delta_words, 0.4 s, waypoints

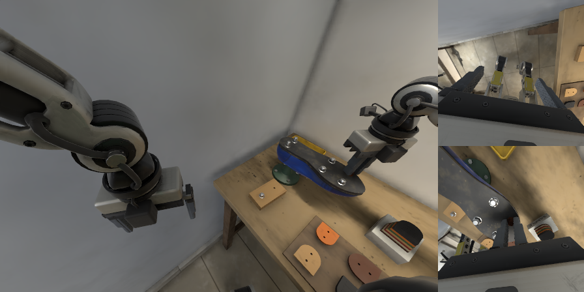R 367 328 265, 0 100 0, 100 0 7, 13. L -115 310 128, 0 100 0, 98 0 21, 110. Base. Camera 492, 0 67 74, 100 0 0

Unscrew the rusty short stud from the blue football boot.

R right 0 open 11 L right 0 B500500500
